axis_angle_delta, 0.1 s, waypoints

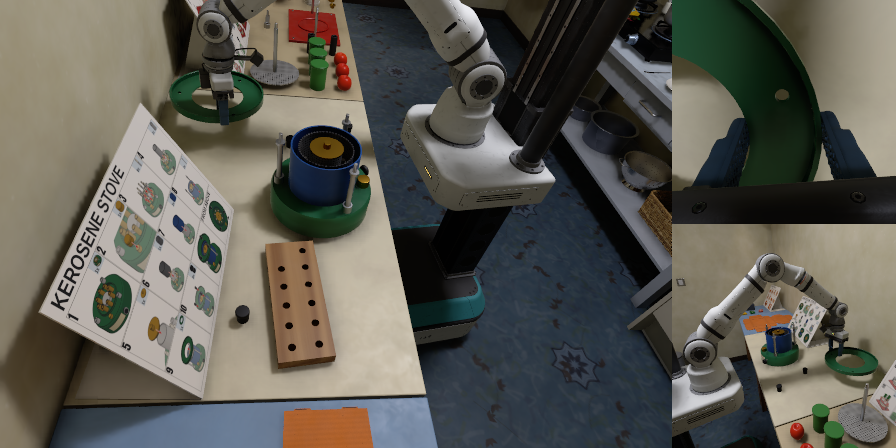R 663 -97 88, 0 1 -100, -7 100 1, 53. Base. Camera 683 846 722, -25 -63 -73, -96 23 13

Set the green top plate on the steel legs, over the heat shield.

position: -1.7 2.9 8.1; rotation: -0.89 -0.33 -0.32 0.6; gripper: 4.3
